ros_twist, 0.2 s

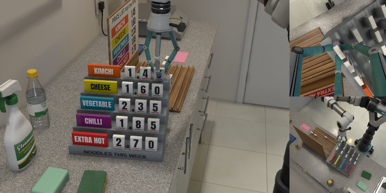R 466 -167 191, 0 1 -100, 82 57 0, 17, tips 0 -15 199, 13 6 199, -12 9 199. Base. Camera 227 921 728, 22 -84 -49, -97 -26 0

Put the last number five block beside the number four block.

twist: {linear: {x: 0.000, y: 0.000, z: 0.000}, angular: {x: 0.00, y: 0.00, z: 0.00}}
gripper: {position: 0.039}
thumb: {thumb_x: 0.000, thumb_y: -0.067, thumb_z: 0.002}
index: {index_x: 0.088, index_y: 0.054, index_z: 0.010}
middle: {middle_x: -0.069, middle_y: 0.027, middle_z: 0.000}
cmd_vel: {linear: {x: 0.000, y: 0.000}, angular: {z: 0.00}}
